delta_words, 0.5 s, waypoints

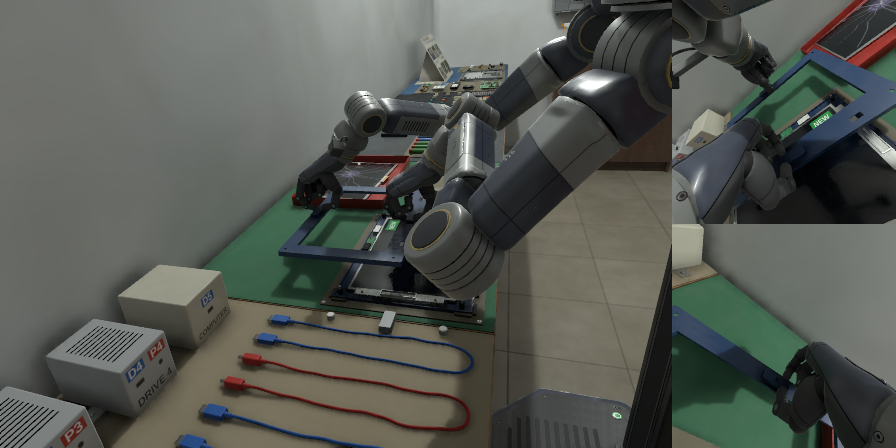R -73 386 894, 0 100 0, -94 0 34, 4, tips 18 33 107, 18 59 108, 6 45 63, -10 42 56, -22 42 51. L 107 386 797, 0 100 0, 94 0 -34, 4, tips 18 -33 107, 19 -59 108, 6 -45 63, -10 -42 56, -22 -41 51. Base. Camera 444, -4 42 90, 100 10 0

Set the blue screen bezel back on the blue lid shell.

R left 1 near 1 tipaway 0 close 4t502517491i504484490m500500500r500500500l500500500 L left 1 near 2 tipaway 0 close 4t502484491i503515490m500500500r500500500l501501501 B391537500
